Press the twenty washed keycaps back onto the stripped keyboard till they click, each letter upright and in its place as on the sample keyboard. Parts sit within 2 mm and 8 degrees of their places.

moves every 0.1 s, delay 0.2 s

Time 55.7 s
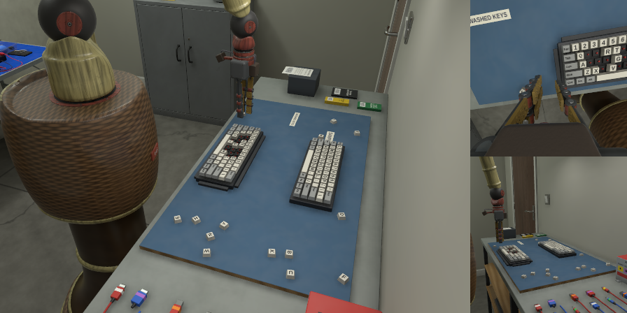C534 R502643534500600499472499404028e456481512

R498507535501457500500
R499509525501466500500
R499509513501477500500
R499505503501489500500
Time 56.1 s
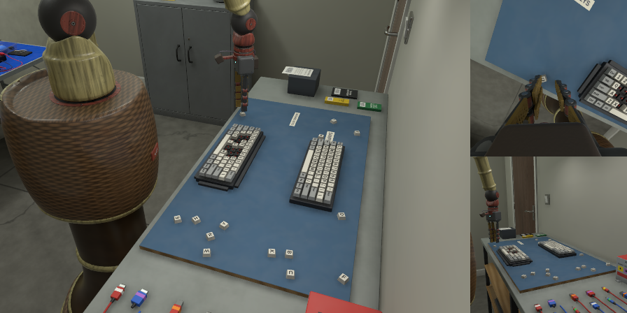C534 R502647549500600499531499405028e457486521

hold
R499498499
hold
R499500500
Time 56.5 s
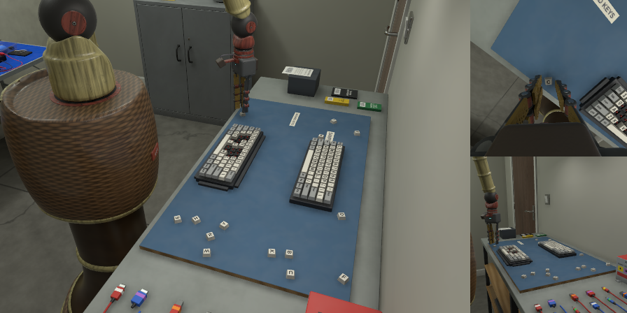C534 R502648550500600500541500409028e458487522

R499504499
R499508499
R499508499
R499506499500500499482
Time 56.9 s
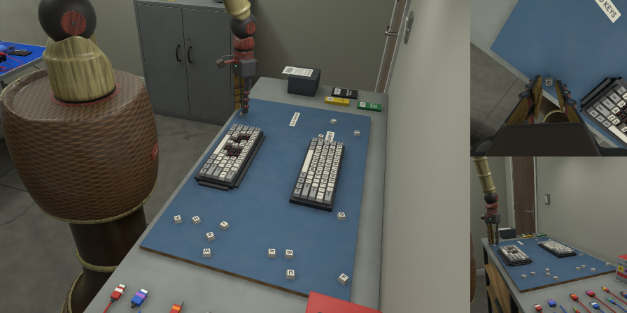C534 R502651550500600500540500409028e459488523

hold
hold
hold
hold
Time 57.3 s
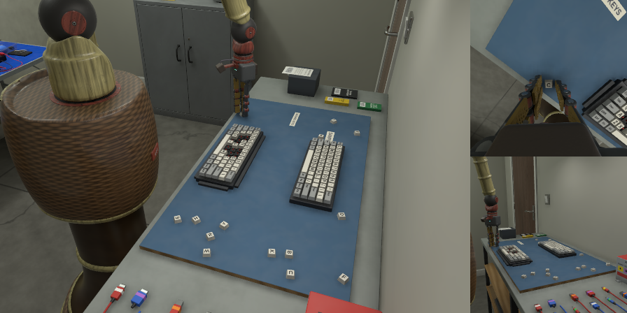C534 R502652550501600500541500409028e460490523

hold
hold
hold
R499497499
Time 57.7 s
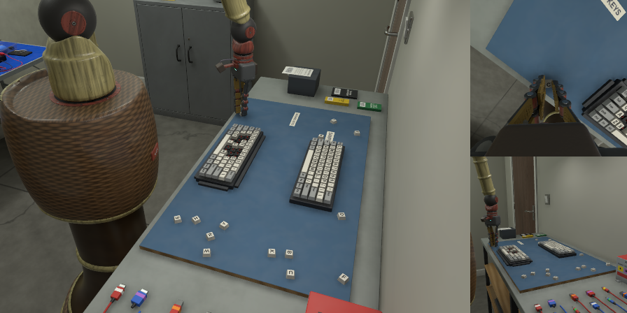C534 R502652550501600500540500409014e460490523

R498487495500504500495
R497477488500510500500
R494474472500515500500
R491478457500519501500
R490485449500520501500
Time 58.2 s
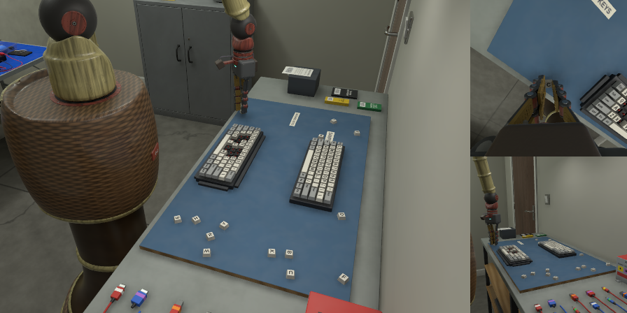C534 R501647547501600500532500405014e456484518

R491491447499520500500
R490496446499521500500
R490499446499521500500
R490501446499521500500
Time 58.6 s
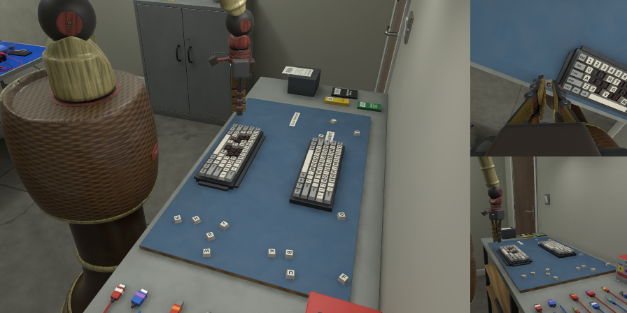C534 R498641525500600501503501400014e453477505

R490502448499520500500
R492504460499515500500
R494506474499510500500
R497504487499505500500
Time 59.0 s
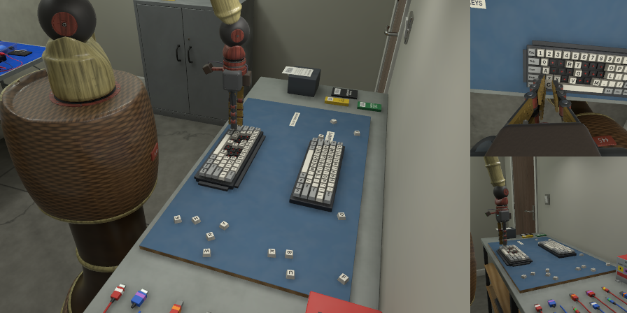C534 R494642504500600501473501404014e453476494

R499501496499502500500
hold
R499498499
hold
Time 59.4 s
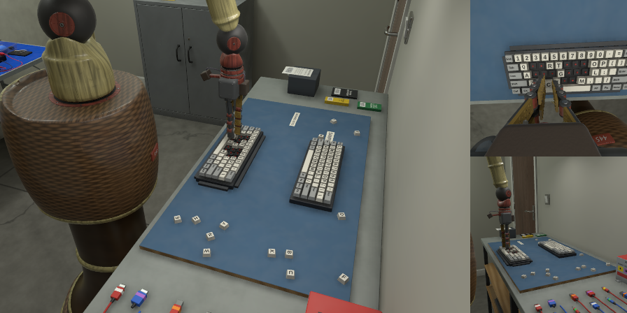C534 R493644499500600500467500406014e454477492

hold
hold
R499499499
hold
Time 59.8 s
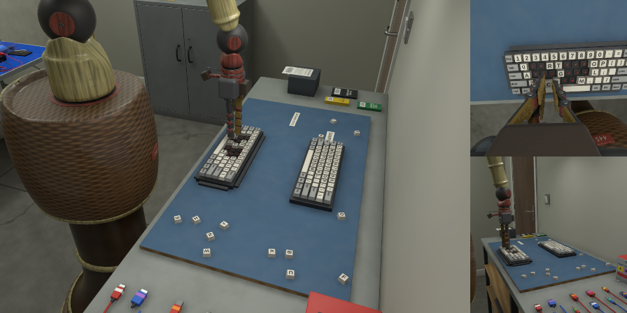C534 R493644499500600500467500406014e454477492

hold
R499498499
hold
R499500499
R498503499
R498504499
R499504500
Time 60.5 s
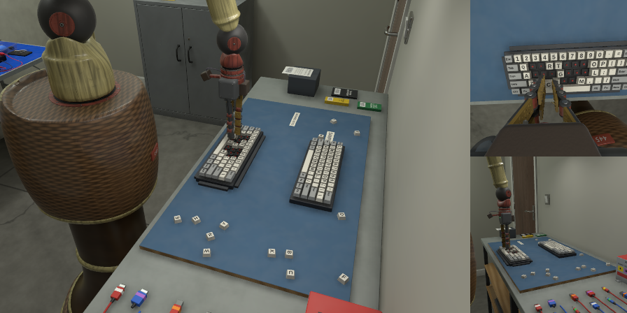C534 R493645499500600500467500406014e455478492

R500502500500500500510
R499501499500500500508
R499499499
hold
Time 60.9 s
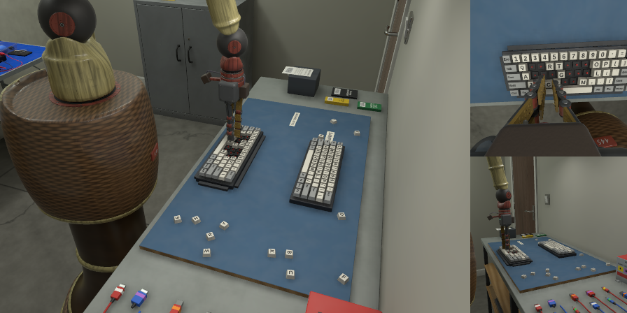C534 R493646499500600500467500406014e456479493

hold
hold
hold
hold
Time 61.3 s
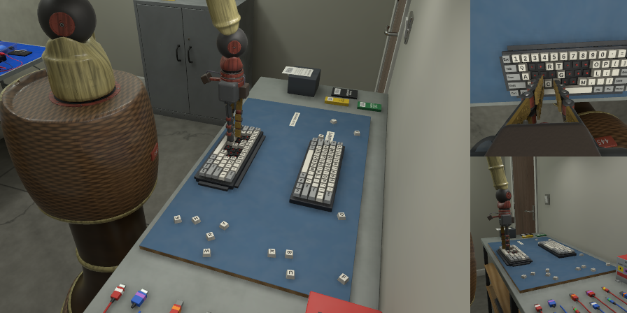C534 R493646499500600500467500406024e456479493

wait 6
R499499500
hold
hold
hold
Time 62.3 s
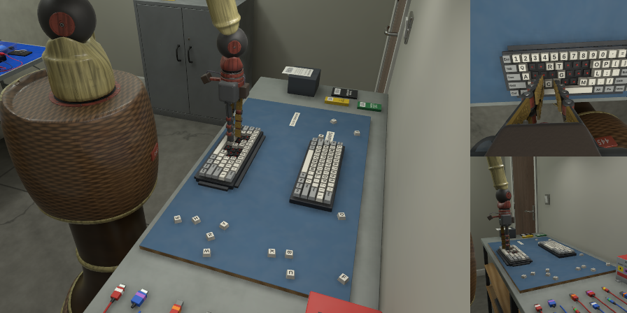C534 R493646499500600500467500406022e456479493

R499497499
R499495499500500500478
R499495499
hold
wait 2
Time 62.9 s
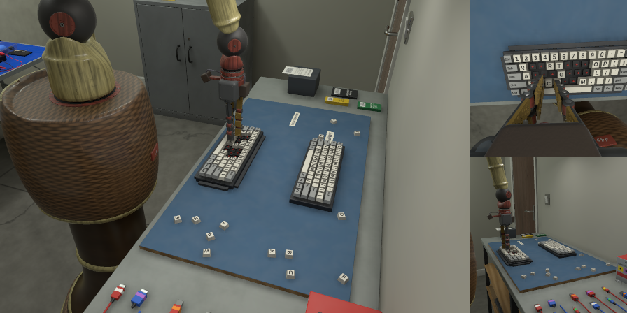C534 R493645499500600500467500406022e455478493

hold
hold
hold
R499499499
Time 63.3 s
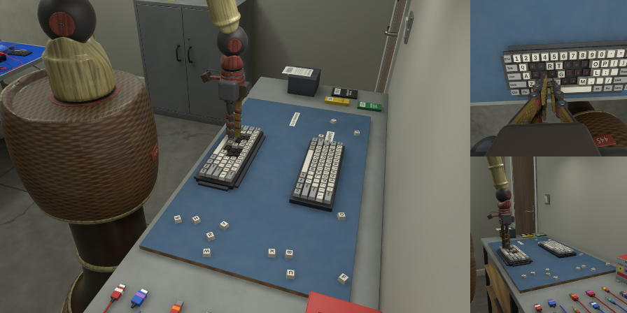C534 R493645499500600500467500406000e455478493

R499502499
R499505499
R499510499
R499512499
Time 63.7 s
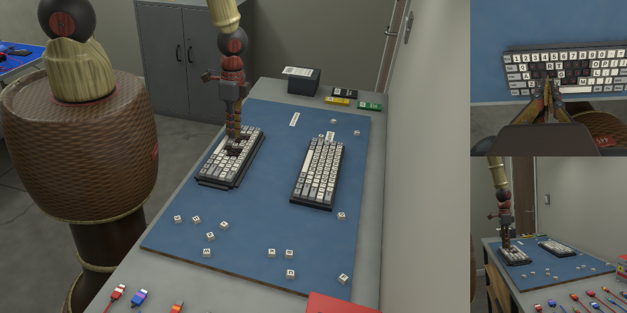C534 R493646499500600500467500406000e456479493

R499512499
hold
hold
R499500499
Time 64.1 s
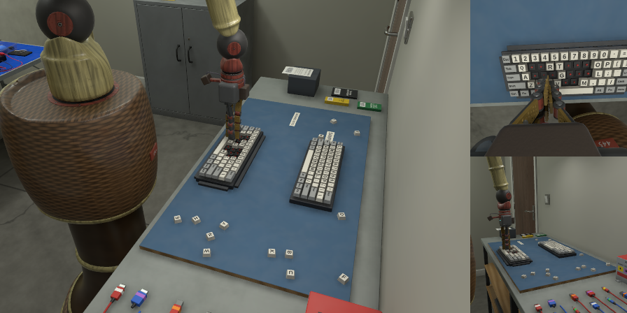C534 R493647499500600500467500406000e458480493

R500491499499500499522
R511486501500500499500
R522487503500501499500
R539491506500502500500
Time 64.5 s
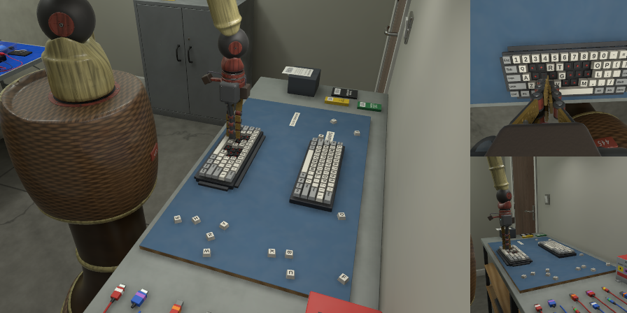C534 R496645499500600500467500406000e456478492

R551496509500502500500
R558497510500502500500
R557498509500503500500
R557497509500503499500
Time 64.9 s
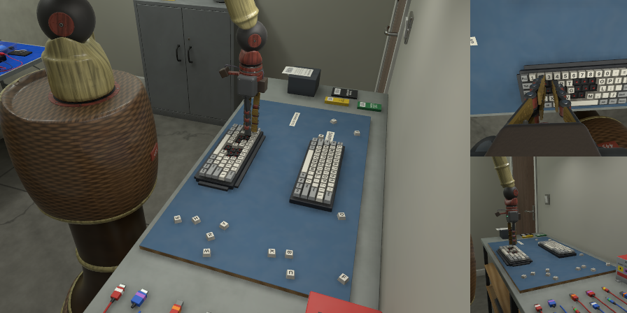C534 R512643503500600500465500406023e464483494

R556497508
R556498509501502499500
R556500509501503499500
R556504509500503499500
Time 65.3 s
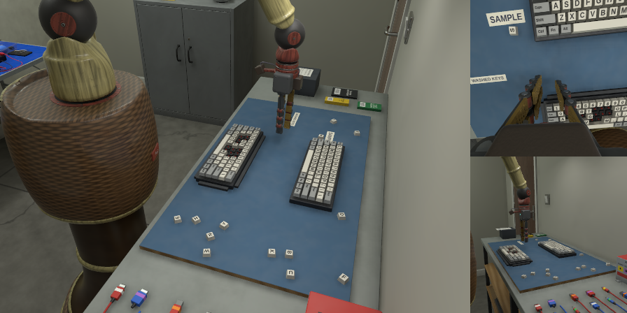C534 R537643507499600499462499408028e475492496

R553507508500502499500
R539510506
R522511503500501498500
R507506501
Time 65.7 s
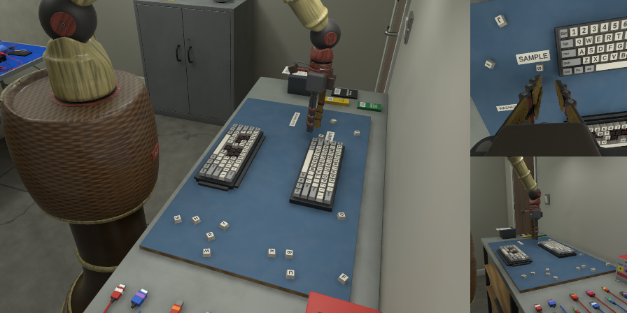C534 R561646511499600500458499409028e486505498

R500500500
hold
hold
R499505499
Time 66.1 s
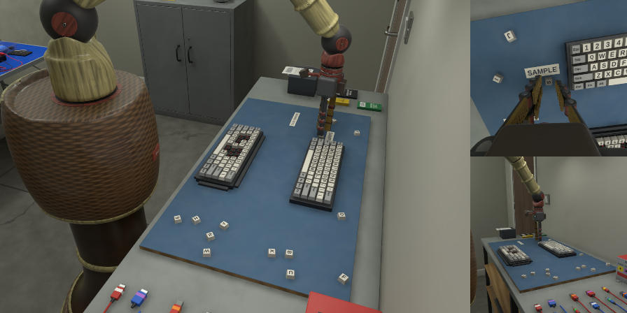C534 R564648512500600500457500410028e487507498

R499510499
R499510499
R499505499501500500482
hold
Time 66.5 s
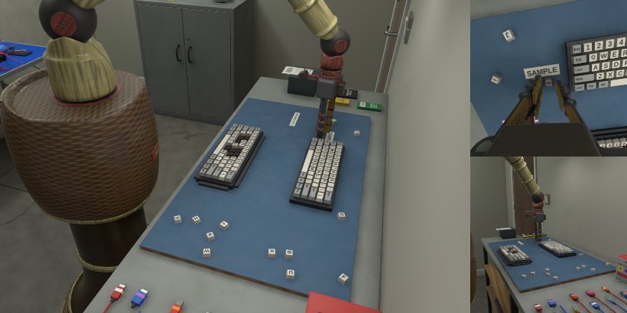C534 R565652512500600500457500409028e489509498

hold
hold
hold
hold
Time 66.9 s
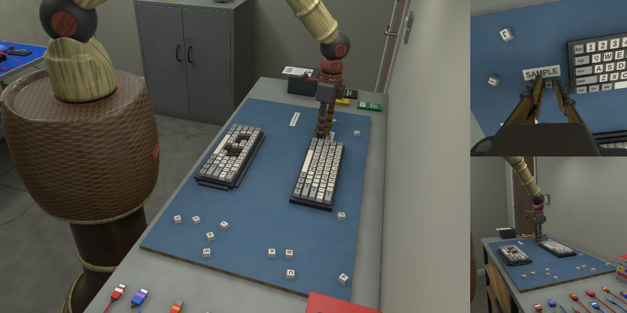C534 R565653512500600500457500409015e489510498

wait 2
R498497499500501500495
R494487498500507500500
R487477498500515499500
R471473496500524499500
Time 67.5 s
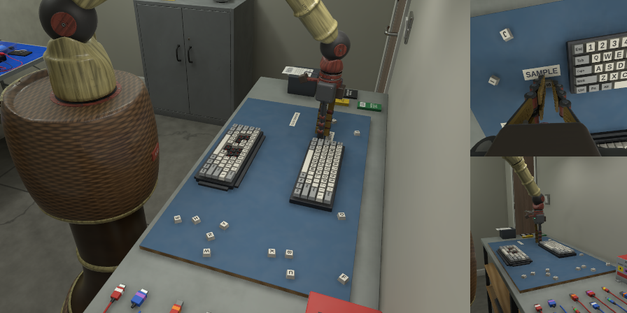C534 R564652512500600500456500410014e488508498

R455477494500530500500
R446485493500533501500
R445491494500534501500
R444497494500534501500
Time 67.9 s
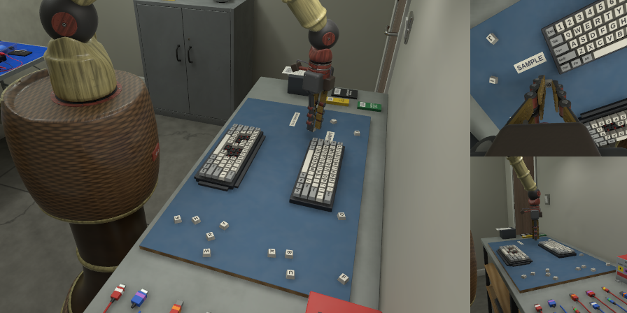C534 R551643510502600500426501432014e477494497

R445498494500533501500
R444499493501533501500
R444499493501533501500
R443501493500533501500
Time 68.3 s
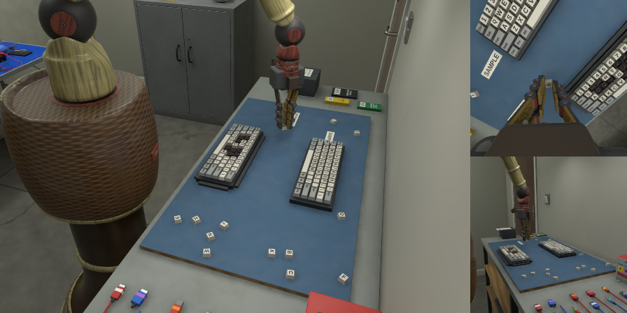C534 R527642507501600500403501475014e466484496

R446502494500532501500
R459504495500526501500
R474505496500517501500
R488503498500508501500
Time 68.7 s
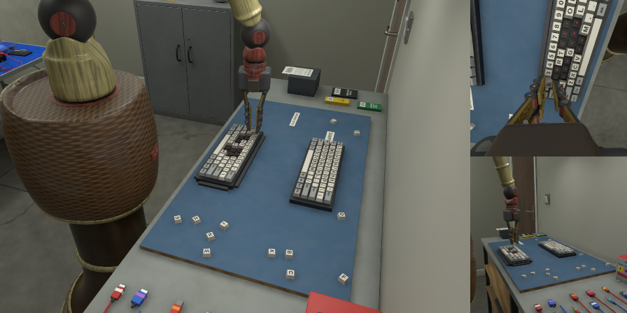C534 R504643505501600500403501522014e457479495

hold
hold
hold
R499501499
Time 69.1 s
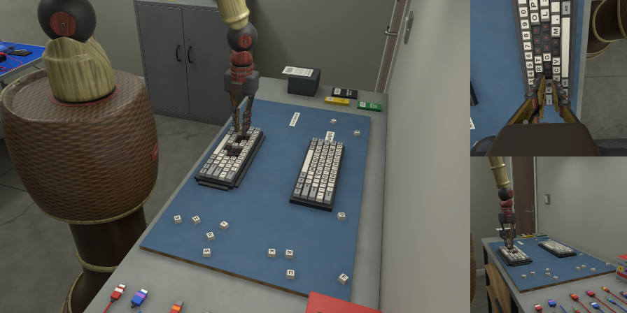C534 R500644504500600500406500533014e457479495

R500504499
R500505499
R499503499500501500510
R498501499500501500508
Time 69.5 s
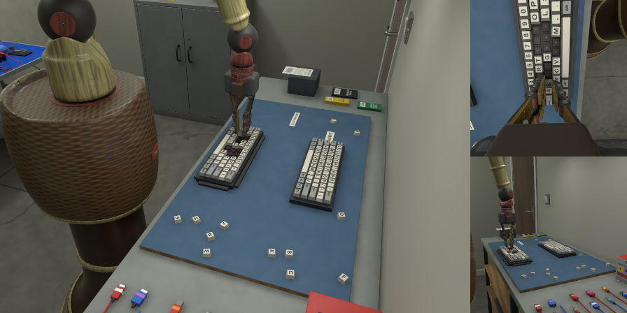C534 R500646504500600500405500533014e458480495

hold
hold
hold
hold
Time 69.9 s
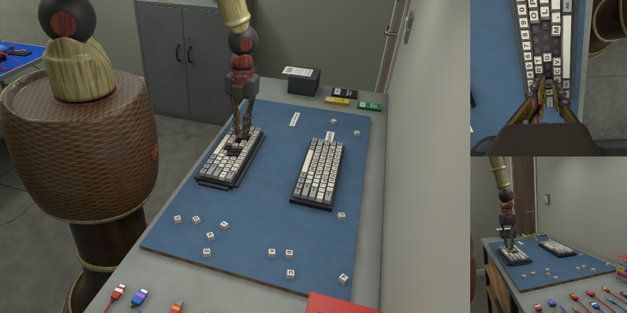C534 R500646504500600500406500534015e459481495

hold
hold
R499497499
R499495499500500500490
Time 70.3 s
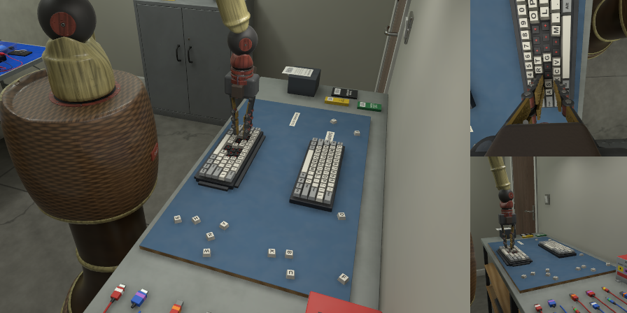C534 R500646504500600500406500533022e458481495

R499495499500500500478
hold
hold
hold
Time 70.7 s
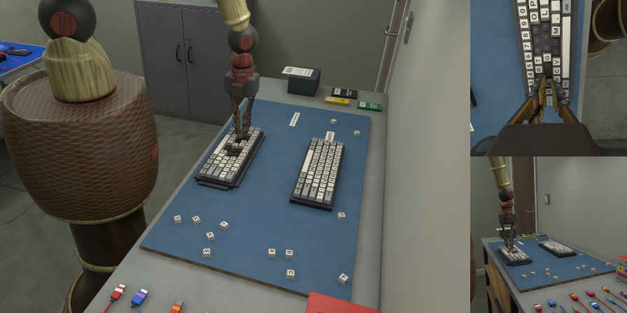C534 R500645504500600500406500533004e458480495

hold
hold
R499502499
R499506499
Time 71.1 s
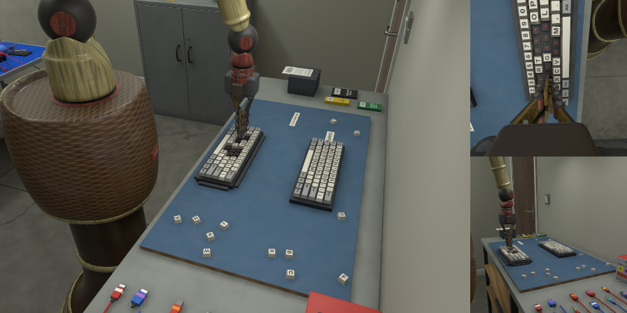C534 R500645504500600500406500533000e458480495

R499510499
R499512500
R499512500
hold
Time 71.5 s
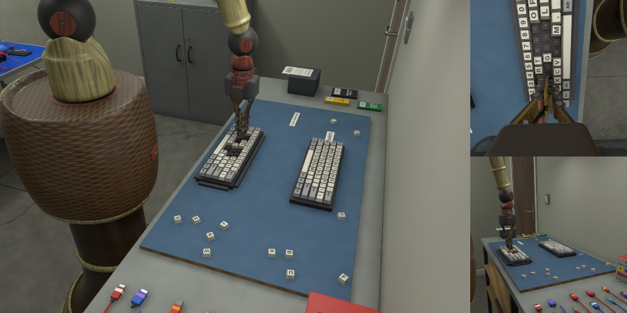C534 R500647504500600500406500533000e459482495

hold
R499501499
R498491497500500500522
R494487486500503500500
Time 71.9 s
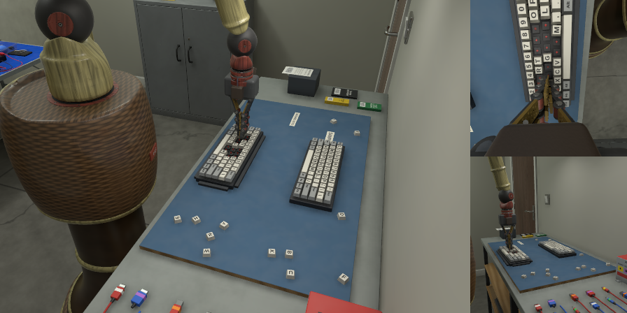C534 R500647504500600500406500533000e459482495

R487486471500506500500
R482491455500509500500
R480495444500511500500
R480498439500512500500
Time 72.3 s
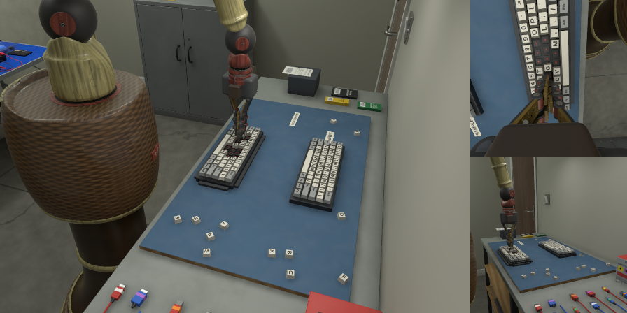C534 R497643493500600500409500541003e455477488

R481499439499512500500
R479499439499513501500
R479498439499513500500
R479499438499512500500
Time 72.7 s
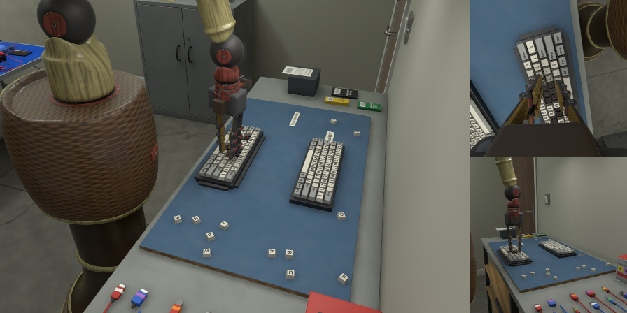C534 R489643468500600501417499556028e451476473

R479499438498512500500
R480499438498512501500
R480500439498513501500
R480504439499513501500
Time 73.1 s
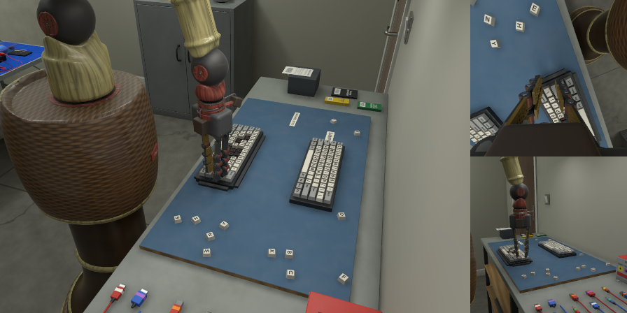C534 R480643442501600501429500570028e446476457

R481507442499512500500
R485511457498509500500
R491512475498506501500
R496508491
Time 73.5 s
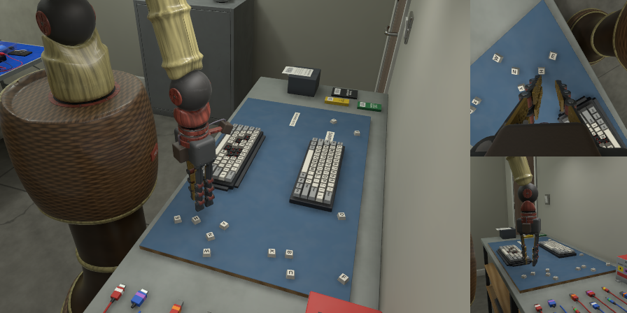C534 R473646419501600501442500581028e442479443

hold
R499499501
hold
hold
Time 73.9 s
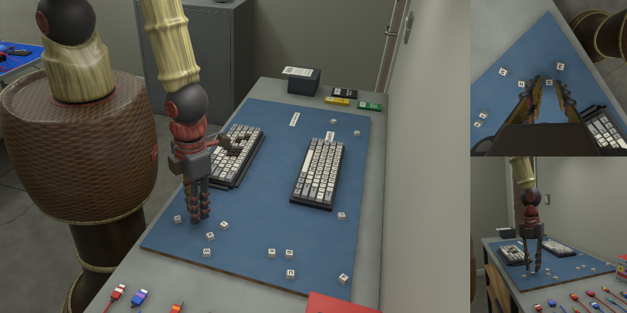C534 R472648416500600500444500583028e443481440

hold
R500498501
R501498502
hold
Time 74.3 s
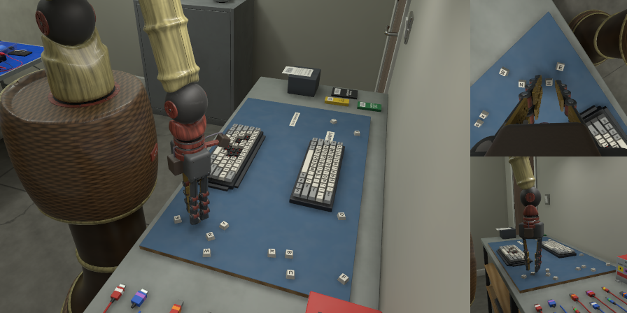C534 R472648416500600500444500583028e443481440

hold
hold
R498504501
R498509501
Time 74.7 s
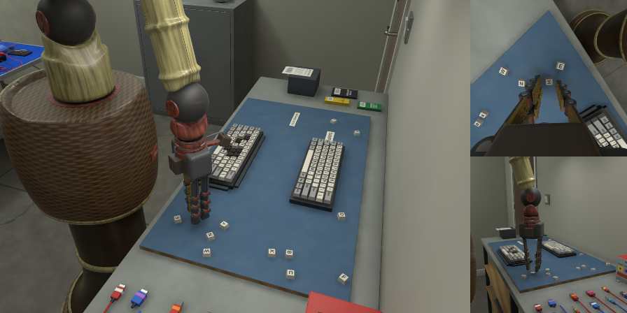C534 R473648416500600500444500583028e443481440

R499509501
R500505501500500499482
hold
hold
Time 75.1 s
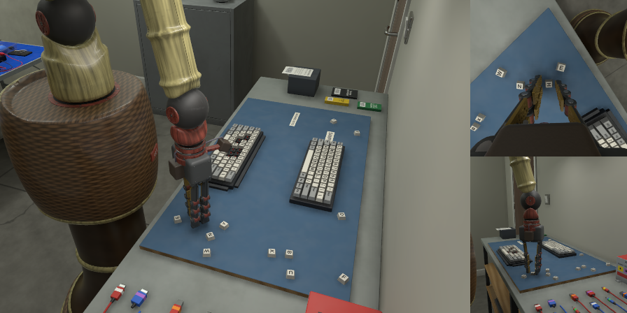C534 R473652416500600500444500583028e445484439

hold
R499499501
hold
hold
